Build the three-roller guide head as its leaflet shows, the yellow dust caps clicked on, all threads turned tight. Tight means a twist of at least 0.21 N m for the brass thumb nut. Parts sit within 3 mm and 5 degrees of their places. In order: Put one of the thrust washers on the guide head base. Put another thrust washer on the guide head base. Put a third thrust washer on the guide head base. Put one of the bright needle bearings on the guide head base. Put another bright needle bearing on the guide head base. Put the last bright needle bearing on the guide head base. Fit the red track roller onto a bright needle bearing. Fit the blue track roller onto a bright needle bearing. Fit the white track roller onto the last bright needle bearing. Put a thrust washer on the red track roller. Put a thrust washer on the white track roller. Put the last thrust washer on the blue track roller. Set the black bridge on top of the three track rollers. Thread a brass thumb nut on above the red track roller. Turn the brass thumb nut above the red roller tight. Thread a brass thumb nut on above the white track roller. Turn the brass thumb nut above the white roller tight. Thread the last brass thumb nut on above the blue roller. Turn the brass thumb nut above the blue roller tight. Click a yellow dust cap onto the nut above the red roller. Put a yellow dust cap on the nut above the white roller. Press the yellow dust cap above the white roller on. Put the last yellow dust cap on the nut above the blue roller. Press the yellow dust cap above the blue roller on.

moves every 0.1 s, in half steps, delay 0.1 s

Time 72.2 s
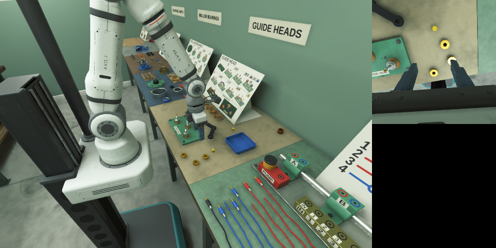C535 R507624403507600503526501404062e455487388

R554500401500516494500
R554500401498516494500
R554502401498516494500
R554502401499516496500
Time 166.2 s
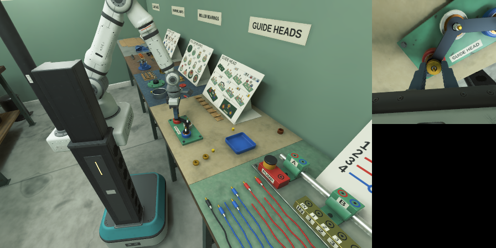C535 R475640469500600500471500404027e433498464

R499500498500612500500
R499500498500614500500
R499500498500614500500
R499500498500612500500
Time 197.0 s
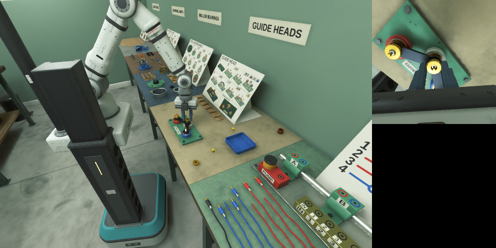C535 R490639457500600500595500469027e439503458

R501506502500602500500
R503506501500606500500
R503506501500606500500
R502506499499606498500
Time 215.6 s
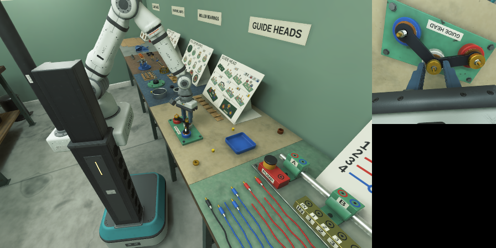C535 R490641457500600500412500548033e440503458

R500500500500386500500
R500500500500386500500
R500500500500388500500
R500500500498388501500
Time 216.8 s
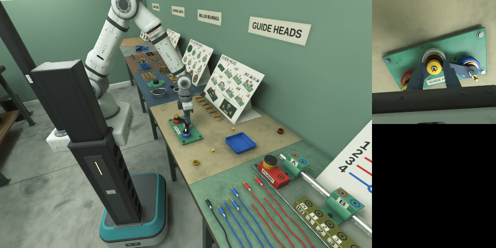C535 R490641457500600500541500409033e440503458

R500500500500386500500
R500500500500386500500
R500500500500388500500
R500498500498388501500
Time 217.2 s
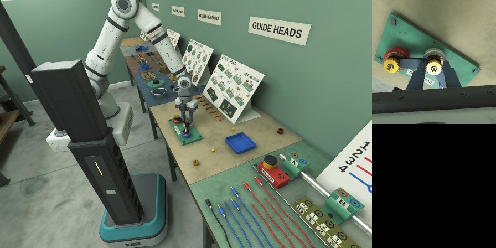C535 R490641457501600500595499469033e440503458

R500500500498388501500
R500500500501388502500
R500500500501388502500
R500500500500388500500
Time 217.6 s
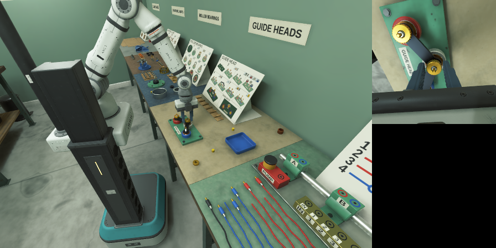C535 R490641457500600500587500549033e440503458

R498500501500388500500
R500498500500394500500
R500498500500434500500
R500500500500476500500
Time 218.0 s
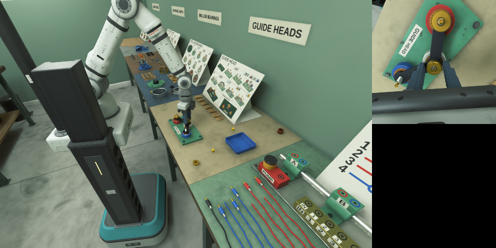C535 R490641457500600500528500596033e440503458

hold
R500500500500500500484
hold
hold
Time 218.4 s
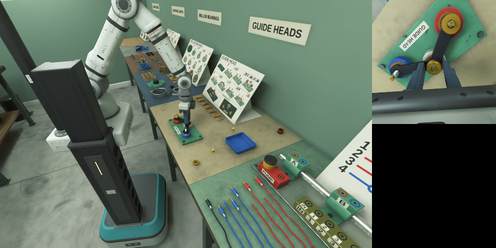C535 R490641457500600500523500597028e440503458

hold
hold
hold
R500500500500546500500
R500500500500592500500
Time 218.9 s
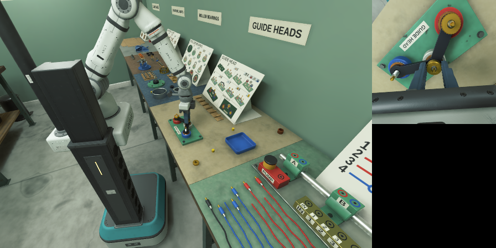C535 R490641457500600500535500594027e440503458

R500500500500612500500
R500500500499612498500
R500500500499612498500
R500500500500614500500
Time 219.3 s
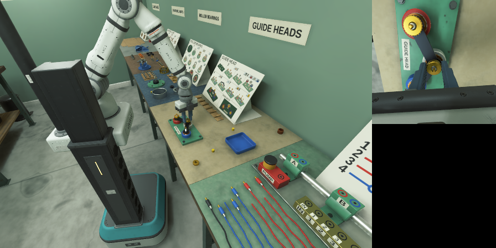C535 R490641457500600499593500538027e440503458

R500500500502614499500
R500500500501612497500
R500500500499612498500
R500500500500614500500
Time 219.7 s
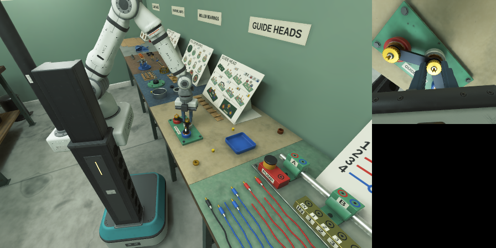C535 R490641457500600500590500456027e440503458

R500500500500614500500
R500500500500612500500
R498500501500612500500
R498500501499612498500
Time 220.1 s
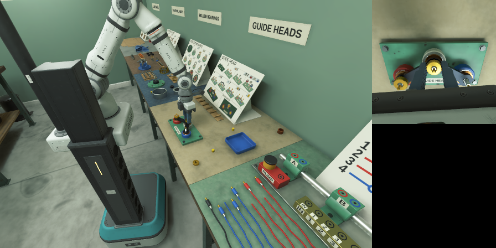C535 R490641457500600500528500404027e440503458

R498500501499614498500
R498500501500614500500
R498500501500612500500
R498500501500612500500
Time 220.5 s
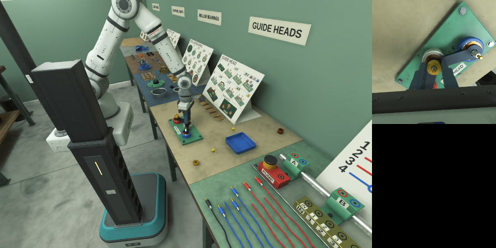C535 R490641457500600499448500415027e440503458

R498500501500612500500
R498500501502614499500
R498500501502614499500
R498500501499612498500
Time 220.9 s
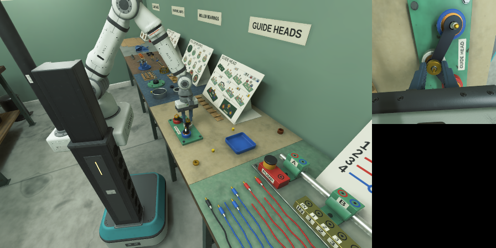C535 R490641457500600500402500482027e440503458

R500500500499612498500
R501500502500612500500
R501500502502614499500
R501500502501614497500
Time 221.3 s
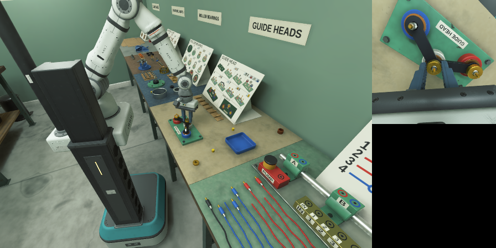C535 R490641457500600500420500560027e440504458

R500500500499612498500
R500500500500604500510
R500500500500566500506
R500500500499526498500
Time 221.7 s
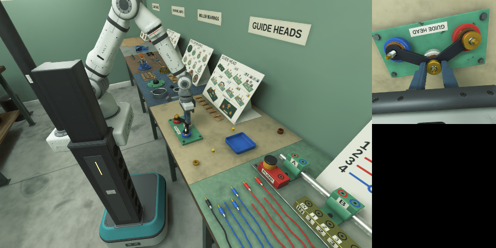C535 R490641457500600500477500597033e440504458

hold
hold
hold
R500498500501456502500
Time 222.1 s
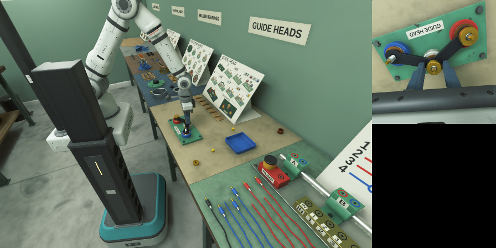C535 R490641457501600500480500598033e440503458

R500498500501412502500
R500500500500396500500
R500500500500396500500
R500500500500394500500
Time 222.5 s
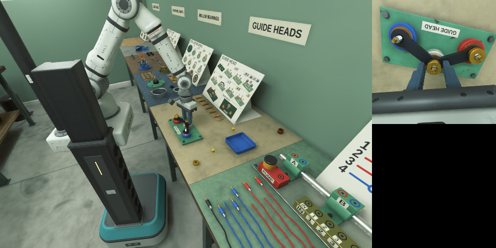C535 R490641457500600500421500562033e440503458

R500500500500394500500
R500500500500396500500
R501500502500396500500
R500500500500394500500
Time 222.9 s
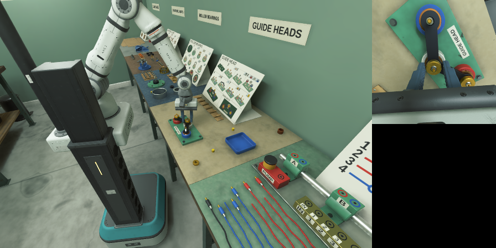C535 R490641457500600500401500489033e440503458

R500500500498394501500
R500500500498394501500
R500500500500394500500
R500500500501396502500
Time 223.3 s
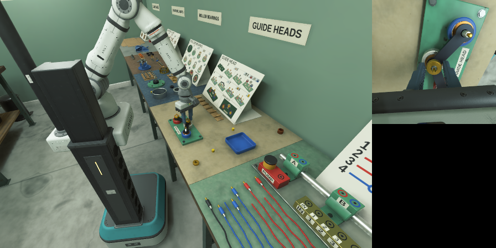C535 R490641457501600500438500422033e440503458

R500498500501396502500
R500500500500394500500
R500500500500394500500
R500500500500394500500
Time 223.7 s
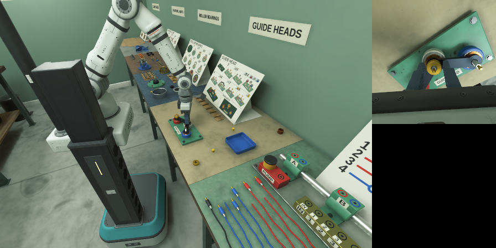C535 R490641457500600500510500401033e440504458

R500500500500396500500
R500500500498396501500
R500498500498394501500
R500498500500394500500
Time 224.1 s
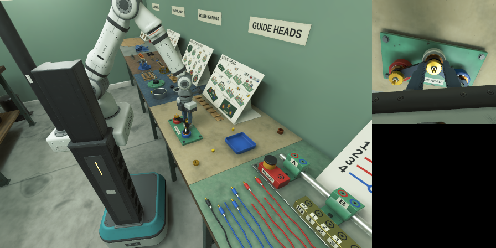C535 R490641457500600499577499437033e440504458

R500500500500394500500
R500500500500394500500
R500500500500396500500
R500500500500396500500
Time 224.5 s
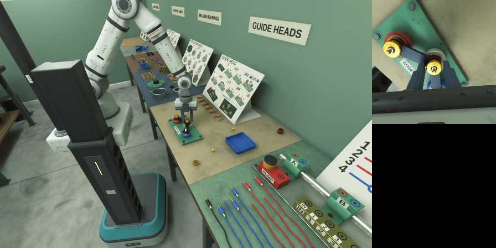C535 R490641457501600500600499509033e440503458

R500500500500394500500
R500500500498394501500
R500500500498396501500
R500500500500396500500
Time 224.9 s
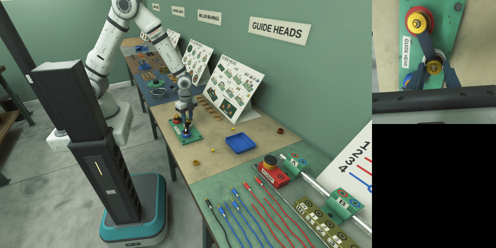C535 R490641457500600499564500577033e440504458

R500500500501402502500
R500498500500438500500
R501498502500476500500
R498500501
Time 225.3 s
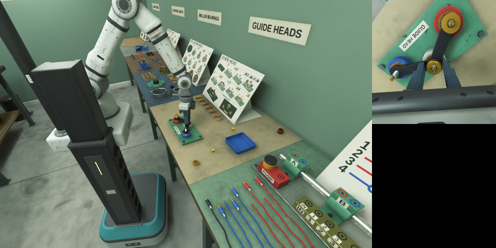C535 R490641457500600500522500598033e440503458

R500500500500500500484
R500500500
hold
hold
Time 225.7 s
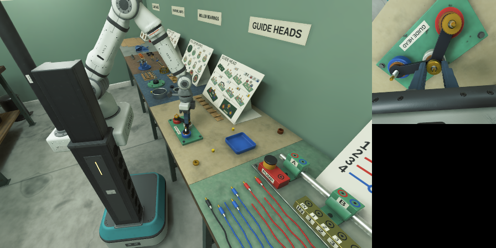C535 R490641457500600500522500598027e440503458

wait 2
R500500500500544500500
R500500500500588500500
R500500500500604500500
R500500500500604500500
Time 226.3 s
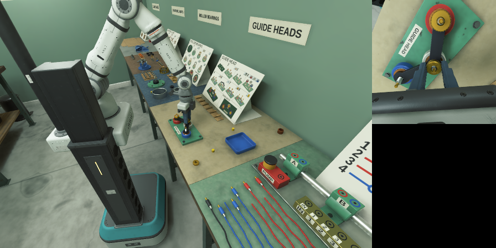C535 R490641457500600500559500581027e440504458

R500500500500606500500
R500500500499606498500
R500500500499606498500
R500500500500606500500
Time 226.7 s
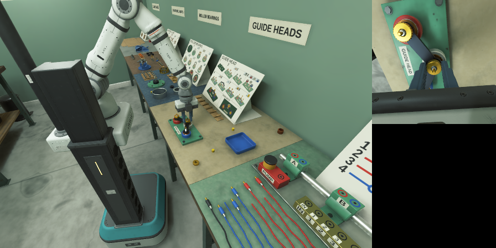C535 R490641457500600499599500516027e440504458

R500500500502606499500
R500500500501606497500
R500500500499606498500
R500500500500606500500
